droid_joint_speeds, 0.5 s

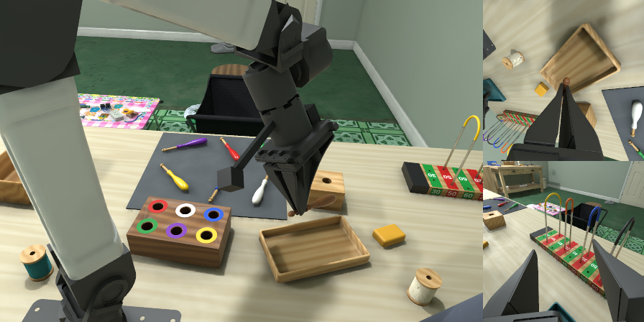R joints -64 29 126 88 15 12, 292 -396 127, 77 63 -12, 64 -73 24, 75. L joints 44 -1 115 52 65 7, 206 52 98, -13 -46 -88, 61 66 -44, 4. Camera -157 117 429, 81 4 -58, 7 -100 3

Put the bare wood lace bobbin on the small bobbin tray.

[0.00, 0.00, 0.00, 0.00, 0.00, 0.00, 0.00, 0.21, -0.09, 0.21, -0.20, 0.22, -0.46, 1.00]
